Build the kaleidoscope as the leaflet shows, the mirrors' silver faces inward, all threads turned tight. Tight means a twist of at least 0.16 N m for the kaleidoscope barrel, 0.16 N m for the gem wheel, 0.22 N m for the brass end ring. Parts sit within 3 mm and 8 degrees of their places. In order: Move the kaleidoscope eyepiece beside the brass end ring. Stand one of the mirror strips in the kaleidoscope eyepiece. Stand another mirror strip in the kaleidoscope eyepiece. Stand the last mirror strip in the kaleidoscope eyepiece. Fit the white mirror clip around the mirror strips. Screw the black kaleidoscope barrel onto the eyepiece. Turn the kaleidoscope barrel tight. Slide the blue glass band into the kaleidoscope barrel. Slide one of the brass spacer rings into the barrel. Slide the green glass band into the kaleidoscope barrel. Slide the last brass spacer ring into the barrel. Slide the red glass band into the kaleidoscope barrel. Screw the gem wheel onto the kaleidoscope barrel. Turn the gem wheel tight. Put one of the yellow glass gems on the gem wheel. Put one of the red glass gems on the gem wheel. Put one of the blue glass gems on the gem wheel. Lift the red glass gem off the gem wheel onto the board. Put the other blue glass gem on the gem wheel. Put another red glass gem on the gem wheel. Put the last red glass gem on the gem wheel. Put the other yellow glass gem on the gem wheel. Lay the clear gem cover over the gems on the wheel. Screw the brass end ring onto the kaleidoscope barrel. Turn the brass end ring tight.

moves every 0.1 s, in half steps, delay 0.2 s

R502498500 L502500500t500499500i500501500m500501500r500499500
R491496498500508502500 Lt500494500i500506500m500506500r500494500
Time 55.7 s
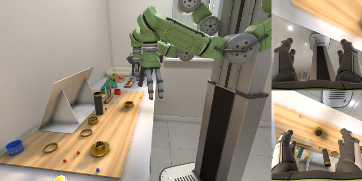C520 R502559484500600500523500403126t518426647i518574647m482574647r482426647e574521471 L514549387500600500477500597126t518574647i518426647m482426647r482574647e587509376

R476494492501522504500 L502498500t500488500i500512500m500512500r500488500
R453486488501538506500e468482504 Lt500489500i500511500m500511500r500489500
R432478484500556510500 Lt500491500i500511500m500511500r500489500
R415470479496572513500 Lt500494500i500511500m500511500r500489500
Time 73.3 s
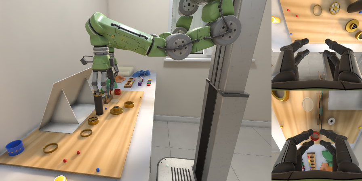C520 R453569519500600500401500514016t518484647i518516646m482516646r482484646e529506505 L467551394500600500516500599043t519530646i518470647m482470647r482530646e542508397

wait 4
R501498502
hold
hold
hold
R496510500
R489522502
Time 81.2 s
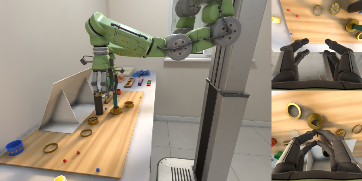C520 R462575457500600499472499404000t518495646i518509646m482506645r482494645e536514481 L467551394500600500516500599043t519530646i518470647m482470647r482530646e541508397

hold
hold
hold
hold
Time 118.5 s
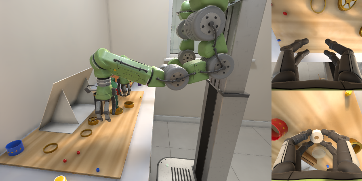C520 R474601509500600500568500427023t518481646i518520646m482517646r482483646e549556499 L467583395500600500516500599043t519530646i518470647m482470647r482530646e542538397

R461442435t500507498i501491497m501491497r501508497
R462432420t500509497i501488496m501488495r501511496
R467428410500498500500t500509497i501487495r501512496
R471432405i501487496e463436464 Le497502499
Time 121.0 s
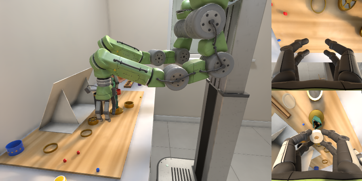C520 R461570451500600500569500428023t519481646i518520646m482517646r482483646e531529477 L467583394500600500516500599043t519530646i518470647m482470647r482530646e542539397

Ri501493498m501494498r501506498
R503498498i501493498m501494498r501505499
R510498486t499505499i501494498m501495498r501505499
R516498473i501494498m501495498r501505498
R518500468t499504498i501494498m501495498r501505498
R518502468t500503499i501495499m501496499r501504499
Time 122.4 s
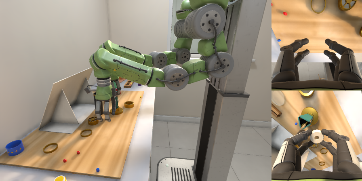C520 R465577444500600500569500428023t518481646i518520646m482517646r482483645e534532475 L467583394500600500516500599043t519530646i518470647m482470647r482530646e542539397

Ri501489497m501490497r501509497
R503496501t500507498i501490497m501491497r501508497
R502490499i501490497m501491497r501508497
R502482499i501490496m501491497r501508497
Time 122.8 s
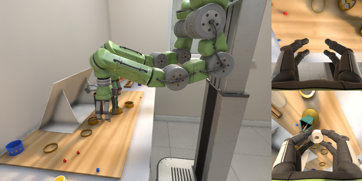C520 R465577445500600500569500428023t518481646i518520646m482517646r482483645e534533475 L467583394500600500516500599043t519530646i518470647m482470647r482530646e542539397

R502472499i501490497m501492497r501508498
R501468502t499506498i501491497m501492497r501507498
R494476513i501492498m501493498r501507498
R486488527t499505498i501492498m501494498r501506498
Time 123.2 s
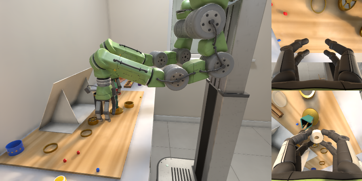C520 R465572445500600500569500428023t519481646i518519646m482517646r482483646e533529475 L467583394500600500516500599043t519530646i518470647m482470647r482530646e542539397

R482496532i501493498m501494498r501506498
R486498530i501493498m501494498r501506498
R494498518i501493498m501494498r501506498
Rt500506498i501492497m501493497r501507497
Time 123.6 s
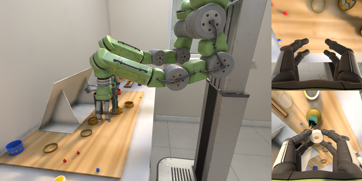C520 R462570450500600500569500428023t518480646i518520646m482517646r482483646e531528477 L467583394500600500516500599043t519530646i518470647m482470647r482530646e542539397

R503498501i501491497m501492497r501507497
Ri501491497m501492497r501507497
Rt500507498i501490497m501491497r501508497
Rt500508497i501489496m501491497r501509497
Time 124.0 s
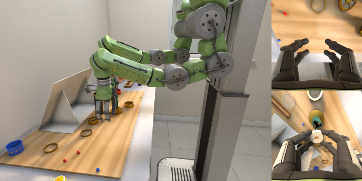C520 R461570451500600500569500428023t518480646i518519646m482517646r482483645e531528477 L467583394500600500516500599043t519530646i518470647m482470647r482530646e542539397

Ri501489496m501490496r501510497
Ri501489496m501491496r501509497
Ri501489497m501491497r501509497
Ri502489497m502491497r502510497
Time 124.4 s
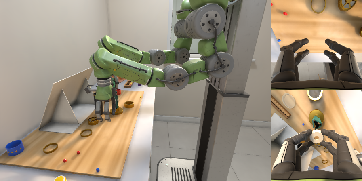C520 R461570451500600500569500428022t519481646i518519646m482516645r482483645e531528477 L467583394500600500516500599043t519530646i518470647m482470647r482530646e542539397

Ri502488496m502490497r502510497
Ri502488496m502490497r502510497
Ri502489496m502490497r502509497
Rt499507498i502489496m502491497r502509497
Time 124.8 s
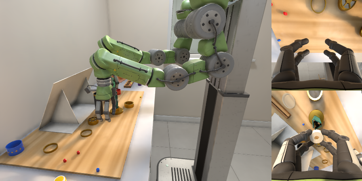C520 R461570451500600500569500428022t519481646i518519646m482516646r482483645e531528477 L467583394500600500516500599043t519530646i518470647m482470647r482530646e542539397

R503498498i502490497m502492497r502508497
R509498487i502490497m502492497r502508497
R516498473t499506498i502491497m502493497r502507497
R518500465i502492497m502493498r502507498
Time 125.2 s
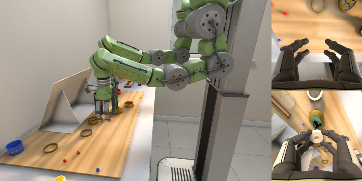C520 R461570450500600500569500428023t518481646i518519646m482517646r482483645e531528476 L467583394500600500516500599043t519530646i518470647m482470647r482530646e542539397

R518502468i502492497m502493498r502507498
R512510481i502491497m502493498r502507498
R506520494500498500500i502491497m502492497r502507498
R503526501i502491497m502492497r502507498
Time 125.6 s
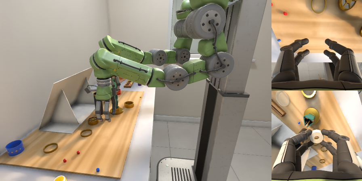C520 R465570444500600500569500427023t518481646i518520646m482517646r482483645e533528474 L467583394500600500516500599043t519530646i518470647m482470647r482530646e542539397

R502524503t500506498i502491497m502492497r502507497
R504516507i502491497m502492497r502507497
R505508508i502491497m502492497r502507497
R505502511i502491497m502492497r502508498
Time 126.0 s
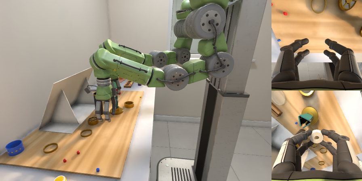C520 R465576443500600500570500428023t518481646i518520646m482517646r482483645e533531474 L467583394500600500516500599043t519530646i518470647m482470647r482530646e542539397

R505498511t499507498i502490497m502492497r502508498
Ri502490497m502491497r502509497
R503498501i502490497m502491497r502509497
R501490497i502491497m502492497r502508497
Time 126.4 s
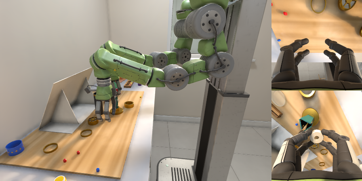C520 R465576445500600500569500428023t518481646i518519646m482517646r482483646e534532475 L467583394500600500516500599043t519530646i518470647m482470647r482530646e542539397

R501482497i502491498m502493498r502507498
R502472499t500506498i502492498m502493498r502507498
R501466502i502492498m502494498r502506498
R495476515t500505498i502493497m502494498r502506498
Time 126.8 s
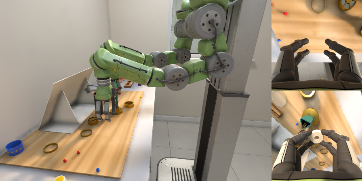C520 R465574445500600500569500428023t518481646i518520646m482517646r482483646e534530475 L467583394500600500516500599043t519530646i518470647m482470647r482530646e542539397

R486488527i502493497m502495498r502505498
R484496531i502493498m502495499r502505499
R486498530i502492498m502494498r502506498
R493500519t499507498i502490497m502491497r502508497
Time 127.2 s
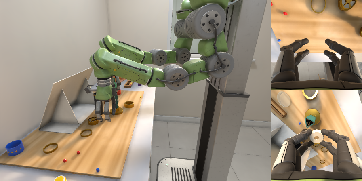C520 R463570448500600500569500428023t518481646i518520645m482517646r482483646e532528476 L467583394500600500516500599043t519530646i518470647m482470647r482530646e542539397

Ri502490497m502491497r502508497
Ri502491497m502492497r502508497
Rt500506498i502491497m502492497r502507498
Ri502492497m502493497r502506498
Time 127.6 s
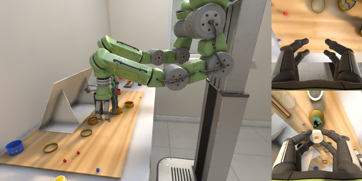C520 R461570451500600500569500428023t518481646i518520646m482517646r482483645e531528477 L467583394500600500516500599043t519530646i518470647m482470647r482530646e542539397

Ri502492498m502493498r502506498
Rt499505498i502492498m502494498r502506498
Ri502492498m502494498r502506498
Ri502492497m502493498r502506498
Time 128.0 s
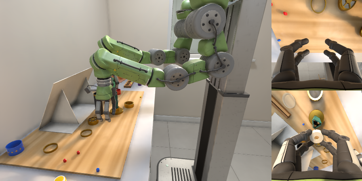C520 R461570451500600500569500428023t519481646i518520646m482517646r482483646e531528477 L467583394500600500516500599043t519530646i518470647m482470647r482530646e542539397

Rt500506498i502492497m502493498r502507498
Rt500507498i502491497m502492497r502508497
Ri502490497m502491497r502508497
Ri502490497m502491497r502508497
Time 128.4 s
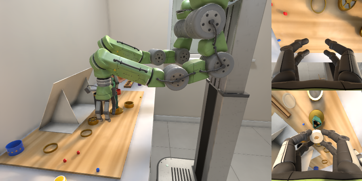C520 R461570451500600500569500428023t518481646i518520645m482517646r482483646e531528477 L467583394500600500516500599043t519530646i518470647m482470647r482530646e542539397

Ri502490497m502492497r502508497
R504498502i502491498m502492498r502507498
R512500511t499506498i502491498m502493498r502507498
R523502521i502492497m502493497r502507498
R529504527t499505498i502492497m502493497r502506498
